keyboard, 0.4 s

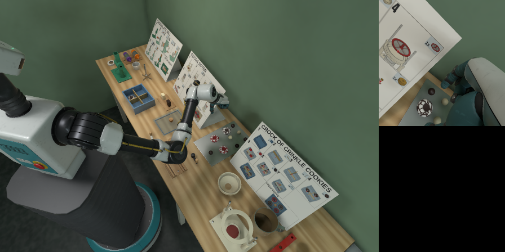R 156 869 774, 0 100 0, 80 0 60, 39, tips 15 10 124, 15 84 126, 6 44 74, -10 40 66, -22 39 59. Base. Camera 1072, 0 80 60, 100 0 0

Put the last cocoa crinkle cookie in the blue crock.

> d44 r1 s3 q16 x1
